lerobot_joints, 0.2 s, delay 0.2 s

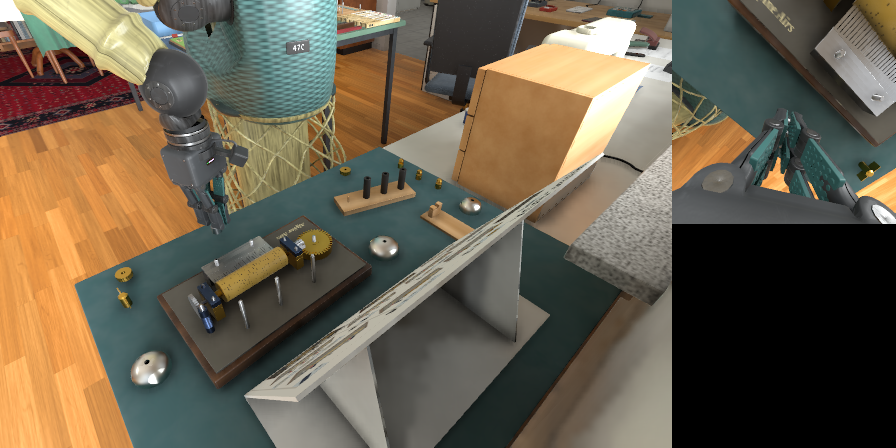R joints 145 47 14 132 -79 -47 16, 532 -322 66, 0 0 -100, 64 -77 0, 4. Torso joints 575. Base. Camera 1069 -358 470, -67 35 -65, 47 88 -1
{"j1.pos": 145.4, "j2.pos": 47.3, "j3.pos": 13.6, "j4.pos": 132.0, "j5.pos": -78.8, "j6.pos": -47.5, "j7.pos": 15.9, "grip.pos": 4, "t1.pos": 574.6, "forward.pos": 0.0, "left.pos": 0.0, "turn_left.pos": 0.0}

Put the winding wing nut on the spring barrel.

{"j1.pos": 144.9, "j2.pos": 44.3, "j3.pos": 22.7, "j4.pos": 128.1, "j5.pos": -70.0, "j6.pos": -52.8, "j7.pos": 3.2, "grip.pos": 0, "t1.pos": 574.3, "forward.pos": 0.0, "left.pos": 0.0, "turn_left.pos": 0.0}
